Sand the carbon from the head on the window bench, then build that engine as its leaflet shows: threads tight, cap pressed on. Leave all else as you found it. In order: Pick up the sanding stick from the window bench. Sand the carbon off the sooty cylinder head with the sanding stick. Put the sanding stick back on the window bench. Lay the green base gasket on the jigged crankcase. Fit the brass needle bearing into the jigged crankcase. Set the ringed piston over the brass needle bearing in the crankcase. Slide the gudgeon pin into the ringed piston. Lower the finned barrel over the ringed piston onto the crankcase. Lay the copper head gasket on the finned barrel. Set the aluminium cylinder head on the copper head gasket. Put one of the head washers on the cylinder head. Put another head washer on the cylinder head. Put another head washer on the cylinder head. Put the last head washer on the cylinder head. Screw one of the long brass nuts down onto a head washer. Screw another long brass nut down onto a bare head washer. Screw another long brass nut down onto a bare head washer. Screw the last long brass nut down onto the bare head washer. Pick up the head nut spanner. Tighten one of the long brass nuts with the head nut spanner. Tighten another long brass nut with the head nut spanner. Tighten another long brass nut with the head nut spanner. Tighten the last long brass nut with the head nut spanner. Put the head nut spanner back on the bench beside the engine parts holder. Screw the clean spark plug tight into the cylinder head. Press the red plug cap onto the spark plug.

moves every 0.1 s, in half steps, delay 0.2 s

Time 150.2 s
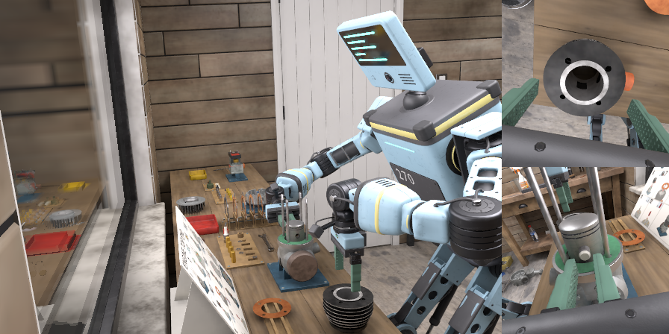C513 R525628598517517403402500482013e569603704 L554633513501600500486501599110e601578453

hold
R501500492
R503500485
R504498482
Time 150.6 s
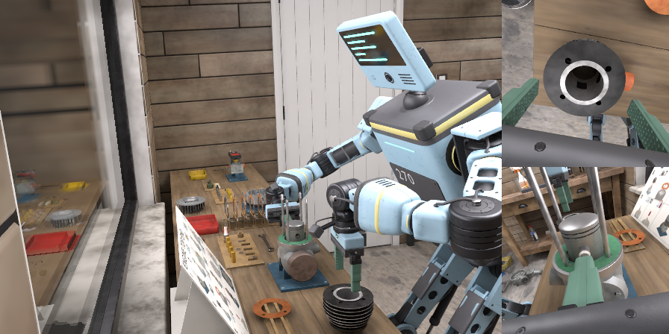C513 R525628598517517403402500483000e569603704 L554633513501600500486501599110e601578453

R502498483
R502500486
R502500489
hold
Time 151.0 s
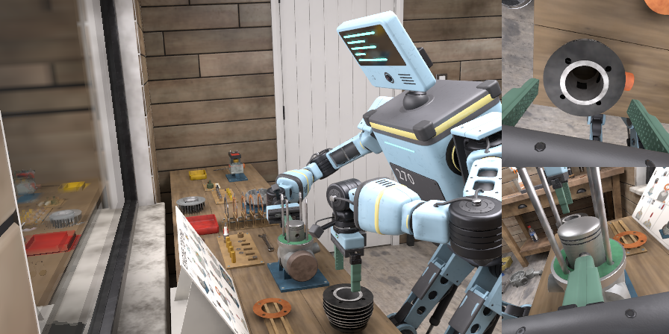C513 R525628594517517403402500482000e568604703 L554633513501600500486501599110e601578453

hold
hold
R497496522 L500500500500500500497
R492492546 L500500500500500500496
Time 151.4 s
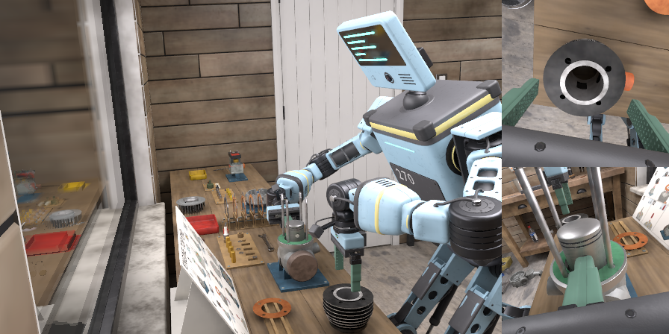C513 R525628593517517403402500482000e568604702 L554633513501600500486501599110e601578453

R492492549
R492494539 L500500500500500500497
R496496521
L499500498500500500497
